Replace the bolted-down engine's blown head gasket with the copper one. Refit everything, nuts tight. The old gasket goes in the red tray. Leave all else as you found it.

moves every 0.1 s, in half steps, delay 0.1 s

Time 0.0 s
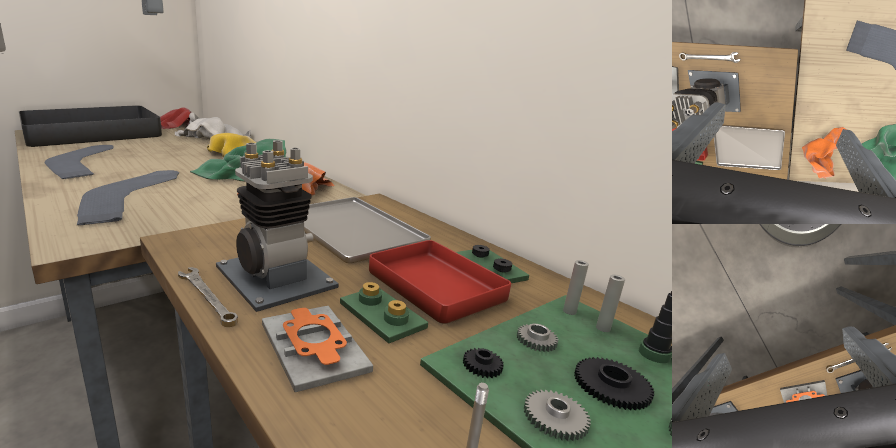C521 R432528340500600500461500592110e442431285 L436495442500600500461500592110e373419448

hold
B502500496
B508500485
B517500470
R506502498 L507502497 B525499456
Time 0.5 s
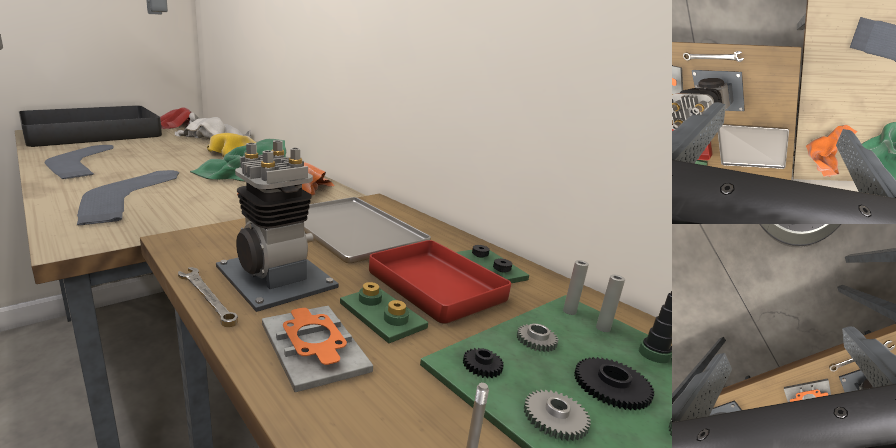C521 R433527337500600500464500593110e442431283 L440495439500600500464500593110e376419448

L511504495 B531498443
R507504495 B536498435
B539498432
L499498498 B541497429
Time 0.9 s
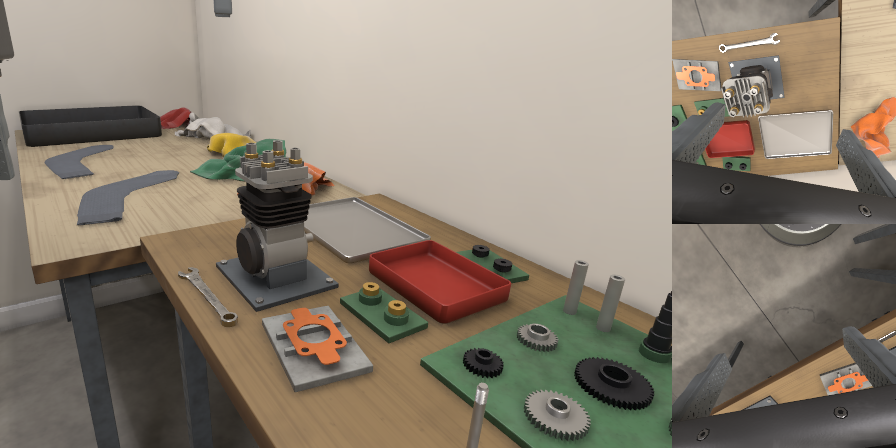C521 R445528321500600500481500598110e443431268 L470496420500600500481500598110e404419441

B540497428
B537498434
B533498442
B528498450
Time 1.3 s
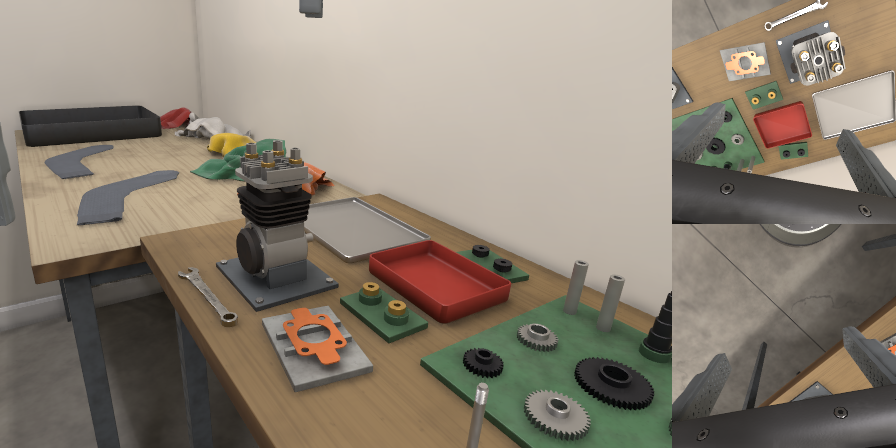C521 R454528300500600500502500600110e441431248 L500496391500600500502500600110e440419425

B521499462
B513499478
R496496506 L494496507 B505499492
L493498509 B502499507
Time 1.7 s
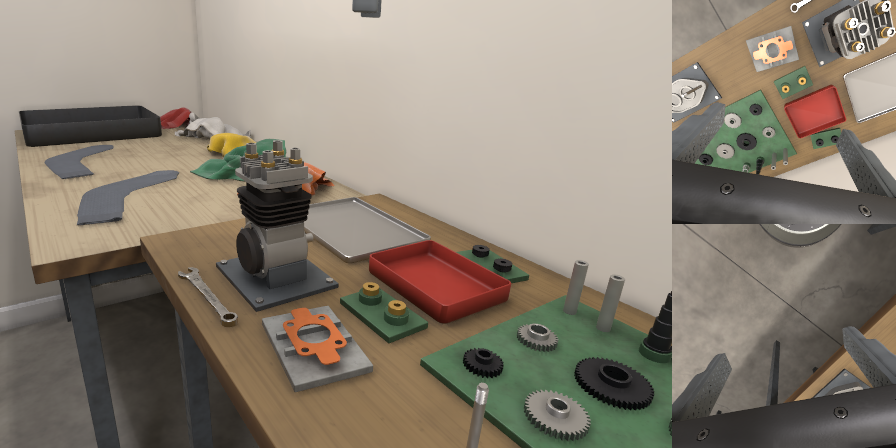C521 R457528289500600500512500599110e438431237 L511496375500600500512500599110e458419413

B504500521
B508500533
R505502502 L506502504 B511500545
R508504503 B514500556
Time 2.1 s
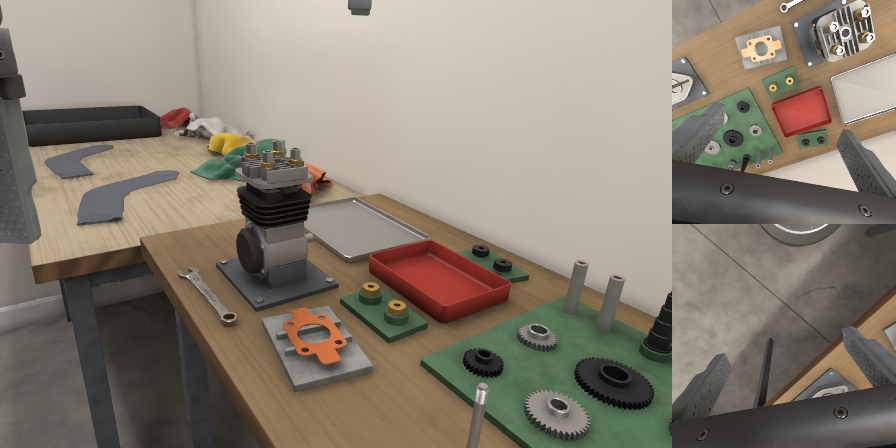C521 R462527296500600500505500600110e446431241 L510495387500600500505500600110e456419419

B516500566
R500498504 B517501572
B518501576
L497500503 B518501577
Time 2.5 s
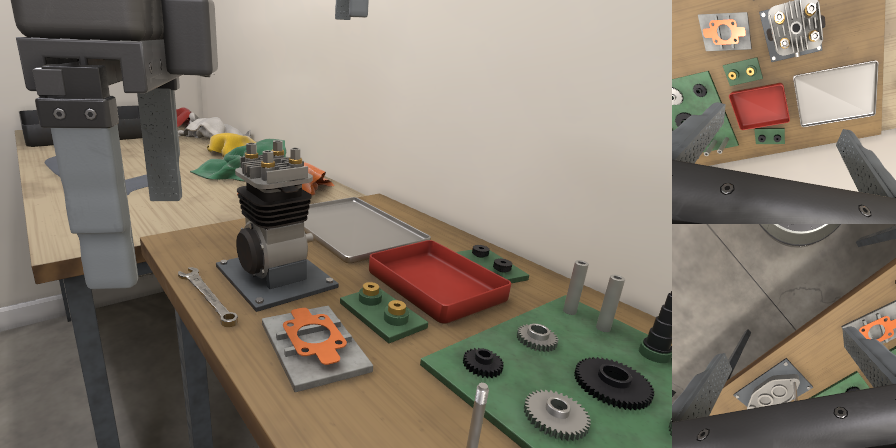C521 R478528318500600500485500599110e471431260 L507495416500600500485500599110e448419435

B518501576
B517501573
B516501566
L497498499 B514501558
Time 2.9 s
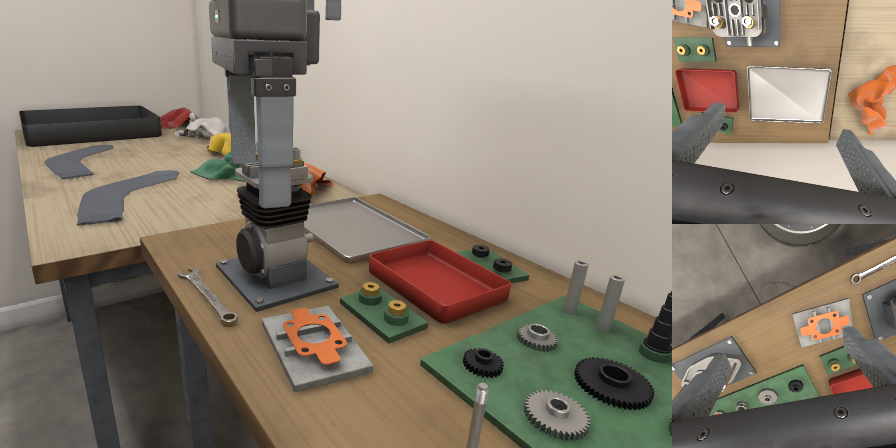C521 R489528345500600500464500593110e495431287 L496496447500600500464500593110e434419453

B512500548
L500498496 B509500536
B505500522
R500500494 B502500509
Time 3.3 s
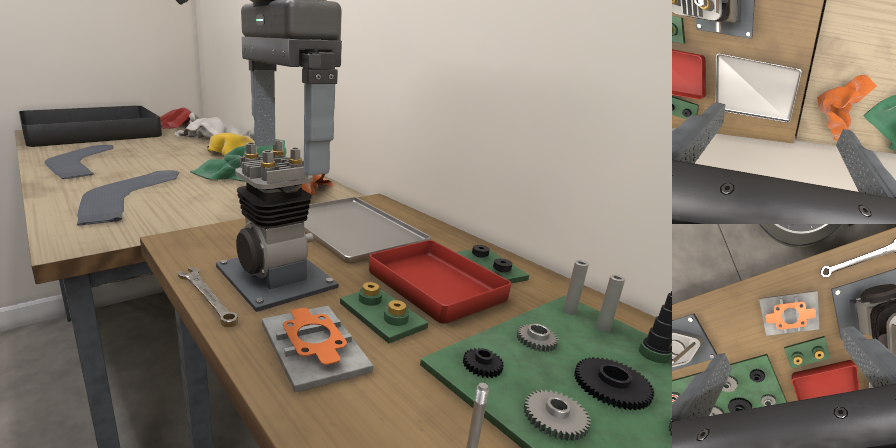C521 R493528362500600500452500588110e508431307 L486496464500600500452500588110e423419463

L500498494
hold
L501498497
hold
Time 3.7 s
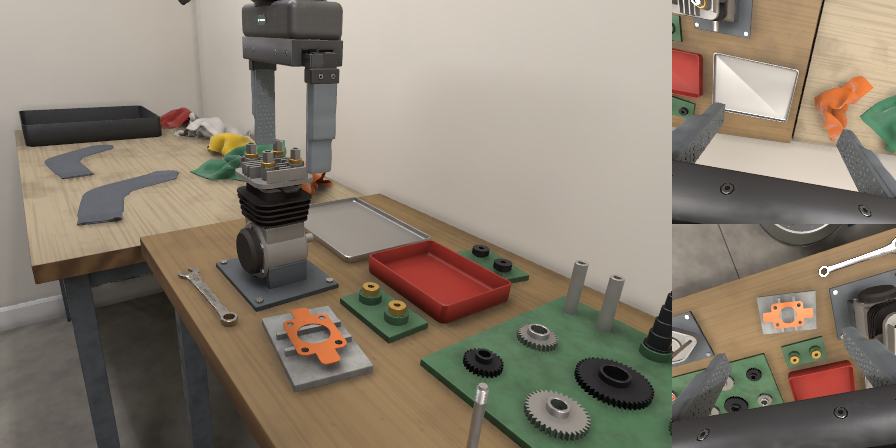C521 R493528362500600500451500587110e509431309 L485495464500600500451500587110e422419464

hold
hold
hold
hold
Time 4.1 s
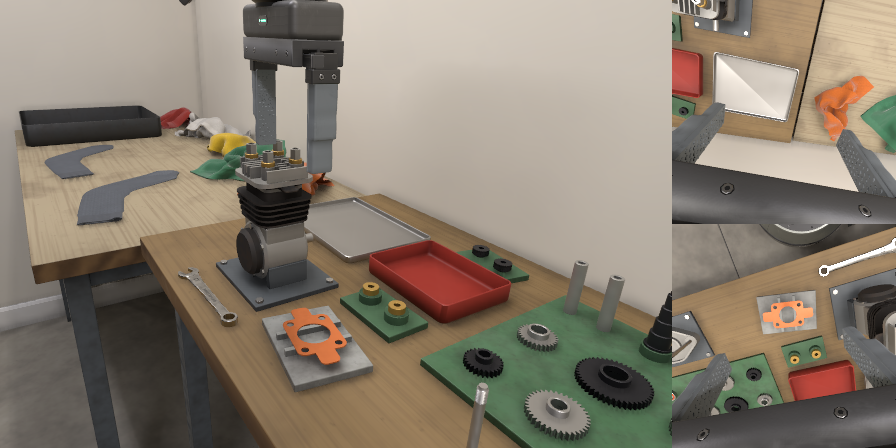C521 R493528363500600500451500587110e509431309 L486495464500600500451500587110e422419463

R503494497 L499504492500510500480
R506488493 L500508485500520500500
R507486491 L499508483500526500500
R507486491e490482487 L499508481500526500500
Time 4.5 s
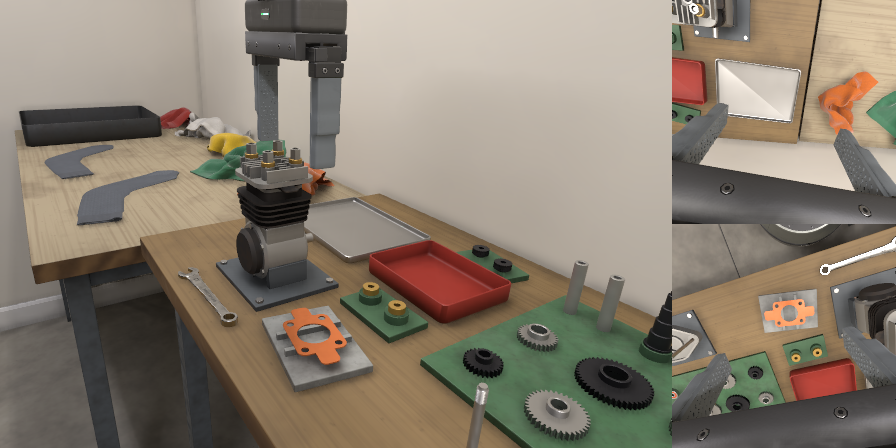C521 R494526362500600500451500587110e509431308 L486497462500600500460500591097e422419463

R500490496498498501500e462440512 L498508479500526500500
R500490496e416386538 L499510481500526500500
R515482483500520500500e417396520 L497516473500540500500
R530480468502560499500e482476458 L494526450500574500500
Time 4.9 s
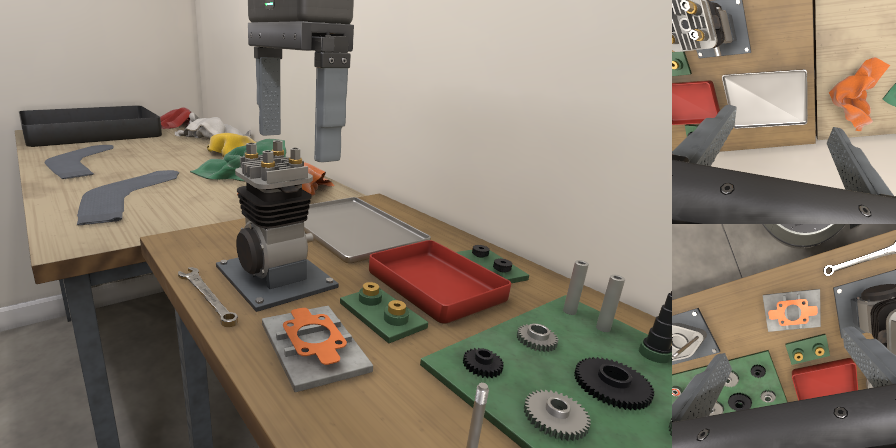C521 R495524360500600499451501587110e500418310 L486499458500600500479500598090e422419463

R540488455502590499500e540548416 L499536425500600500500
R547500446500604500500e561582409 L505540413500608500500
R547502447500608500500e549576421 L505540415500610500500
R540500455500608500500e524548438 L498540423500610500500
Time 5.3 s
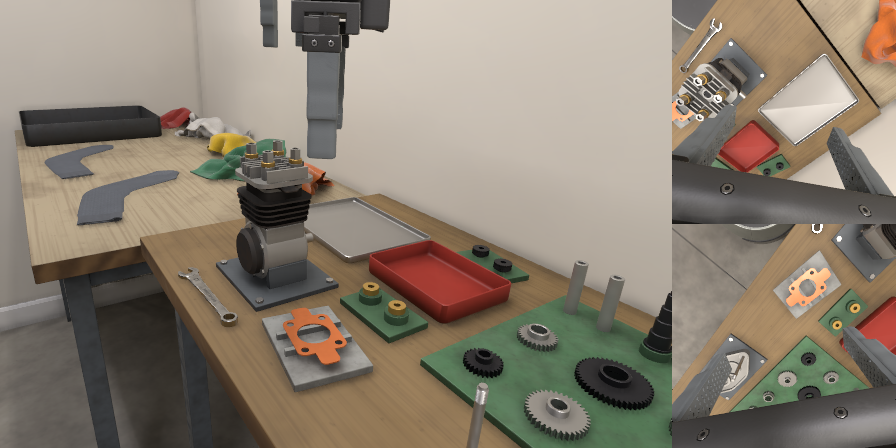C521 R503522351500600500516500599110e503422297 L486506443500600501549500587090e424418458

R533498460499606498500e505522450 L491540428498610501500
R529498462499598498500e498512460 L490538426498610501500e528512469
R525500468500576500500 L495540422499610498500e529514466
R516502482500538500500 L500542418500610500500e526508454
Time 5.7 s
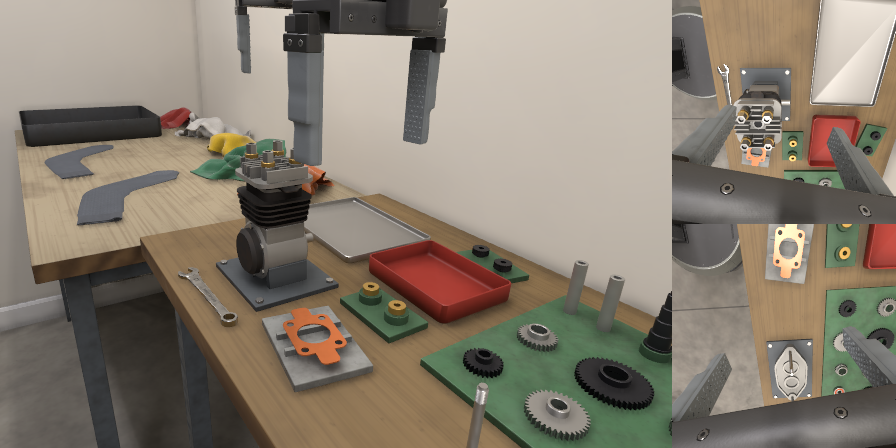C521 R511521342500600500578500562110e506429285 L484515427500600500597500524090e429418450

L501538426500602500500e523504447
L497536442498588501500
L494528461497566499500
R497498503500500500500 L497514482499532498500e510510493
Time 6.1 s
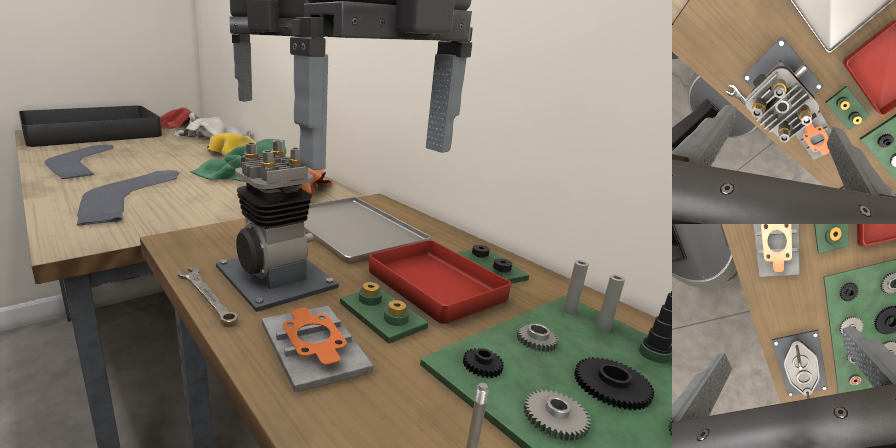C521 R512522341500600500584500554110e506430283 L485523412500600500589500455090e435420440

hold
R502500499 L503500501500500500500
hold
hold
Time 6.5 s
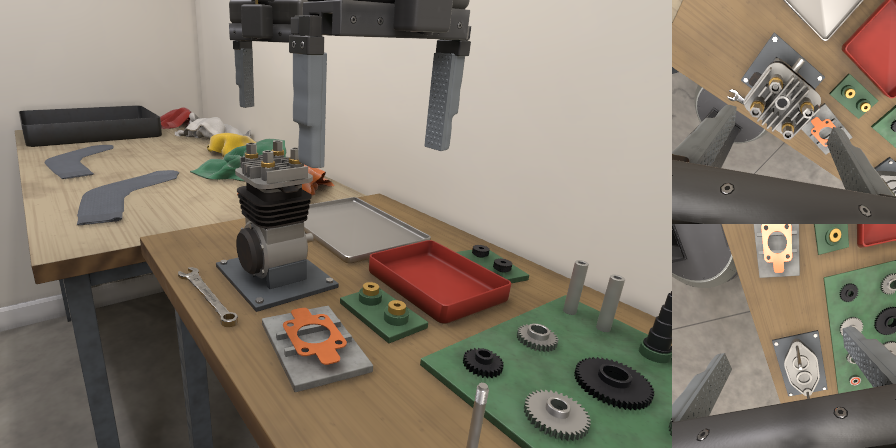C521 R512522341500600500584500554110e506430283 L485524411500600500585500448090e436421439

L494504500500544500460e500504506
L490508502500592500460
L488510503500610500460e499502507
L488508503500610500460e500500504
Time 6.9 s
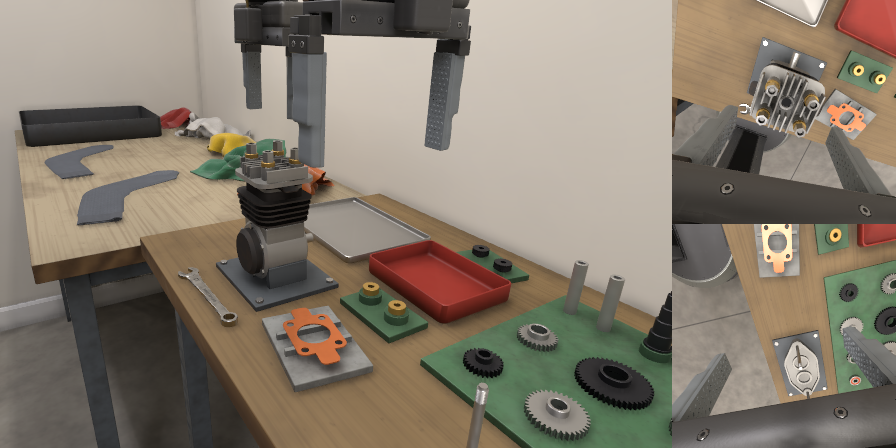C521 R512522341500600500584500554110e506430283 L484525411500600500556500417080e436422440

L487510501500612500460e501504508
L487508501500614500467e499500503
L488510503500612500500e500504506
L490508502500612500500e499500503
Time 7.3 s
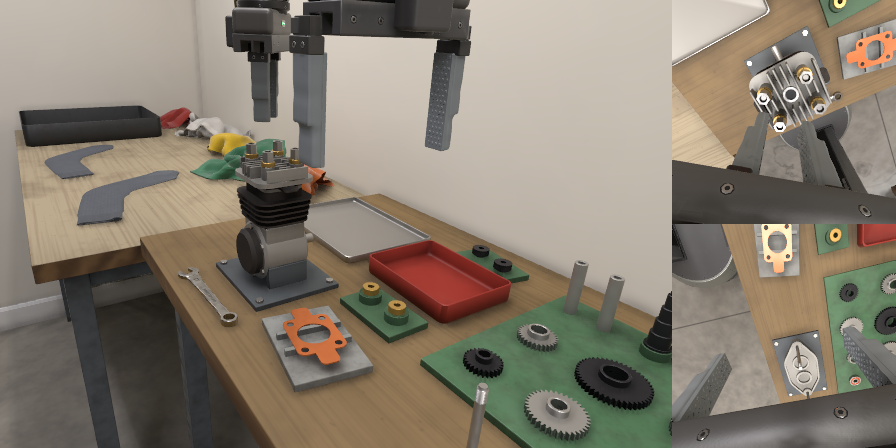C521 R512522341500600500584500554110e506430283 L481527411500600500478500403026e436422441

L489510500500612500500e501506508
L487510501500614500500e502502504
L488510503500612500500e500502506
L490510502500610500500e500502504
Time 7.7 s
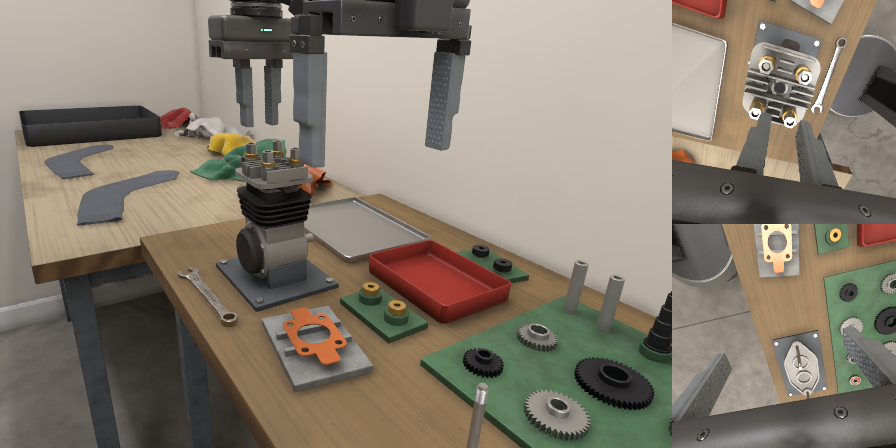C521 R512522341500600500584500554110e506430283 L479529411500600500413500451026e436422442

L489512500500612500500e501502502
L492512501500614500500e502506506
L492512501500612500500e504508505
L494514500500610500500e506512508
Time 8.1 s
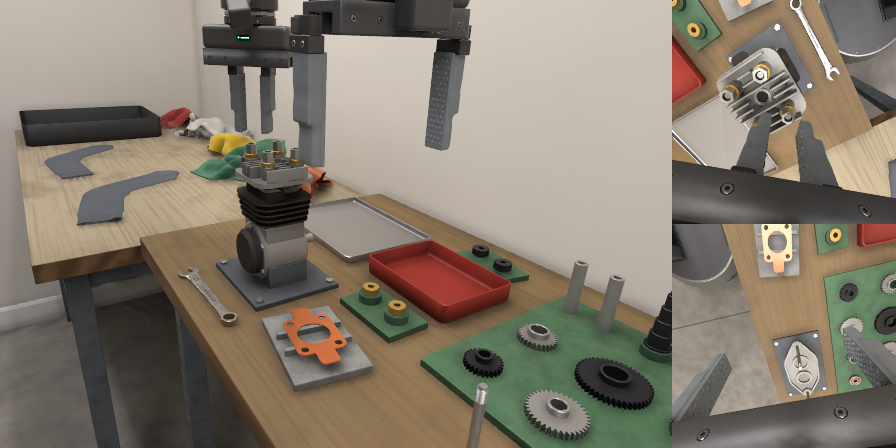C521 R512522341500600500584500554110e506430283 L477532412500600500405500530026e436423443

L494516502500598500500e505510502
L496518502500576500500
L498520501500544500500
L499522498500518500500
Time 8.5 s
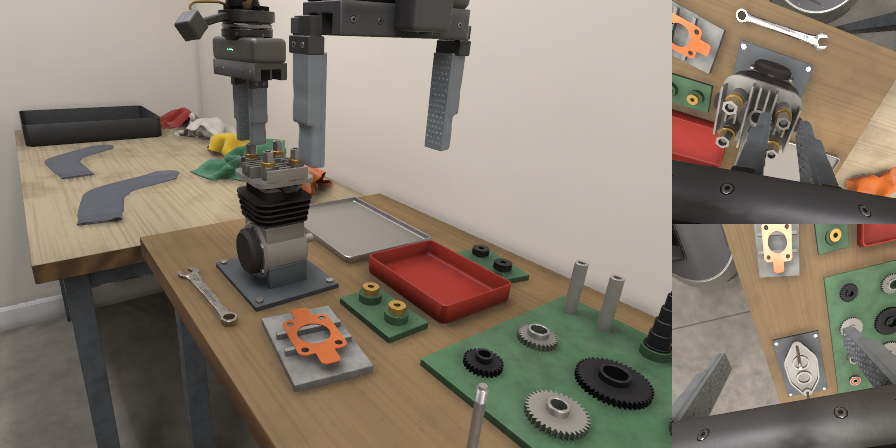C521 R512522341500600500584500554110e506430283 L476536412500600500442500581026e437425443

L499516498
L500506500
hold
hold
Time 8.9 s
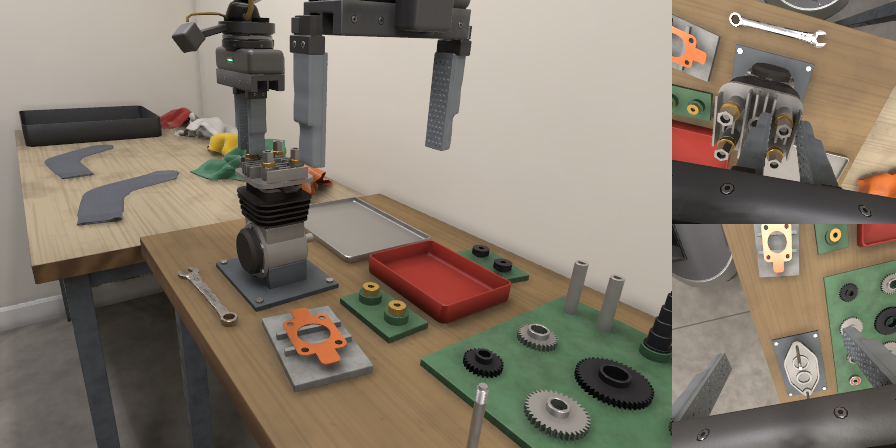C521 R512522341500600500584500554110e506430283 L476538412500600500445500583026e439427443

L500500500500498500474
L500500500
L500500500500500500500
hold
hold
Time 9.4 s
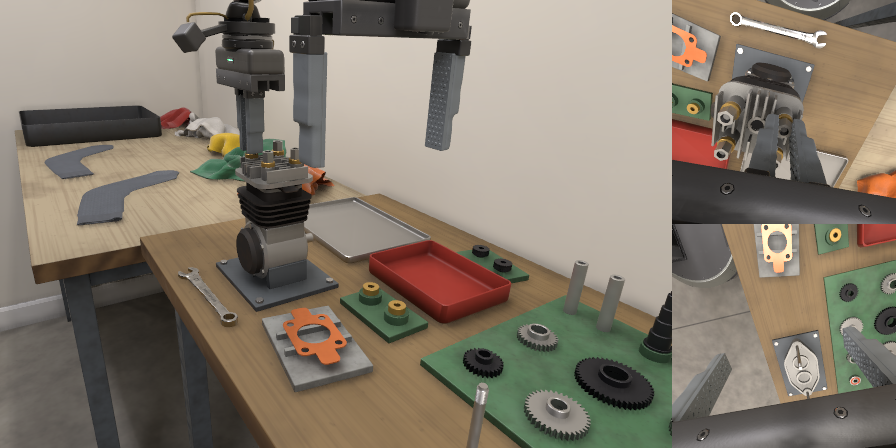C521 R512522341500600500584500554110e506430283 L476538412500600500444500583012e439427443

hold
L500500500500492500500
L500500500500452500500
L500500500500408500500
L500500500500388500500
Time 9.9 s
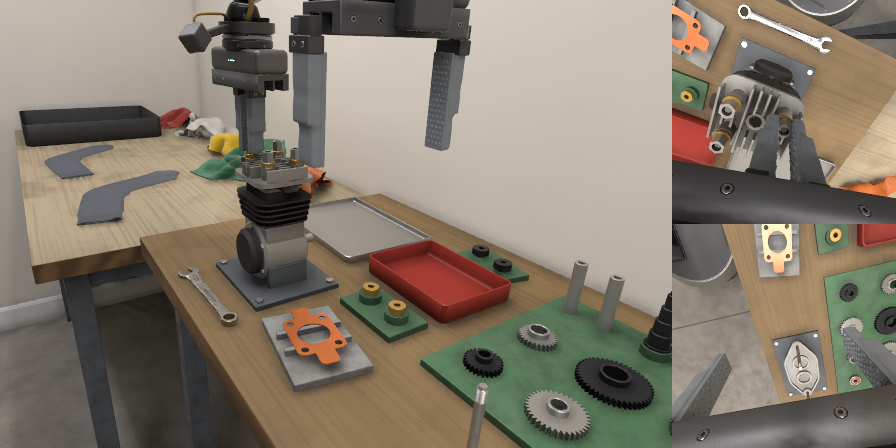C521 R512522341500600500584500554110e506430283 L476538412500600500427500568012e439428444

L500498500500382500500
L500498500500382500500e503514516
L500498500500384500500
L500500500500384500500
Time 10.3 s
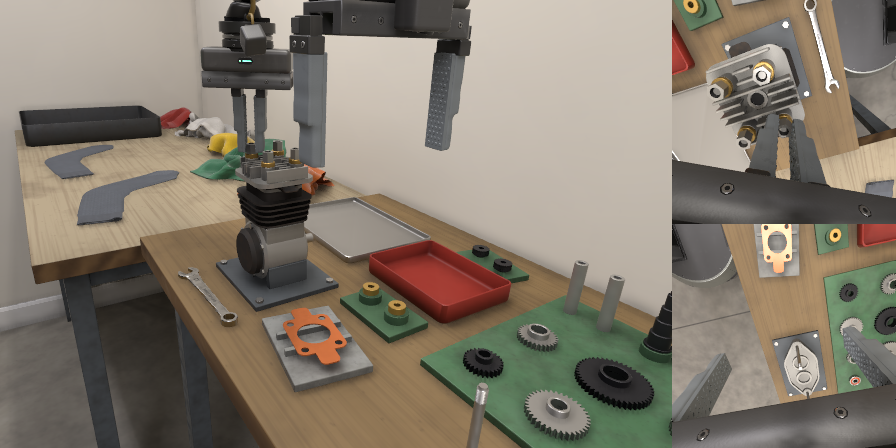C521 R512522341500600500584500554110e506430283 L476538412500600500401500489012e440432448

L498500501500382500500
L498500501500382500500e504518516
L498500501500382500500
L500500500500382500500
